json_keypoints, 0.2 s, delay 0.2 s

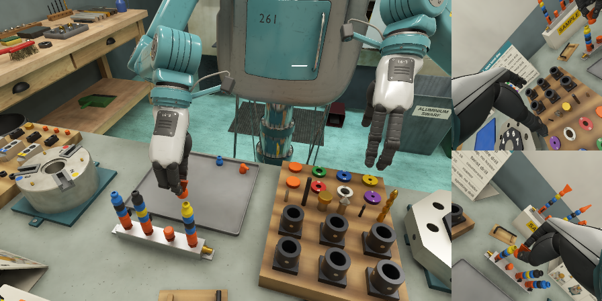R 557 -113 191, -1 0 -100, 100 7 -1, 0, tips 15 36 124, 16 55 126, 7 45 64. L 418 193 248, 0 0 -100, -100 0 0, 96, tips 15 12 123, 21 -106 124, 4 -106 125. Base. Camera 844 64 533, -74 -23 -63, -28 96 -2
{"right": {"points": [558.0, -113.7, 310.8, 547.2, -114.1, 190.9, 567.2, -112.6, 190.8], "thumb": [15.1, 35.7, 124.2], "index": [16.1, 55.3, 125.6], "middle": [6.6, 45.0, 64.1]}, "left": {"points": [417.6, 193.1, 367.7, 359.6, 193.3, 247.7, 475.6, 193.4, 247.7], "thumb": [15.2, 12.0, 123.1], "index": [21.2, -105.7, 124.2], "middle": [4.1, -106.2, 125.3]}, "base": [0.0, 0.0, 0.000]}

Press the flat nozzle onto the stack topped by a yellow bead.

{"right": {"points": [570.0, -102.1, 311.1, 560.3, -102.0, 191.1, 580.3, -102.1, 191.2], "thumb": [16.3, 43.0, 122.1], "index": [17.1, 49.1, 123.4], "middle": [6.6, 45.2, 63.0]}, "left": {"points": [417.3, 192.8, 368.0, 359.2, 192.9, 248.0, 475.2, 192.9, 248.0]}}
